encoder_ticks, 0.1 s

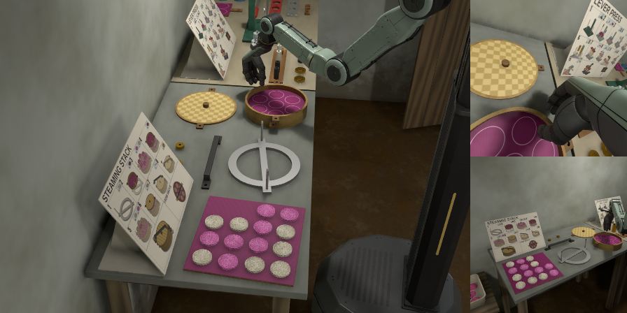R joints 31 32 74 0 -85 2, 634 -317 88, -23 16 -96, 80 -53 -28, 36, tips 19 28 148, 27 83 150, 5 84 150, -16 84 145. Torso joints 698. Base. Camera 176 1644 1214, 22 -77 -60, -96 -27 0
2406,2407,2894,2043,1078,2072,36,19,28,148,27,83,150,5,84,150,-16,84,145,698,0,0,2048

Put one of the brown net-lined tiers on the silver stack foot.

2404,2404,2898,2040,1081,2073,36,20,28,148,27,83,150,5,84,150,-16,84,145,698,0,0,2048
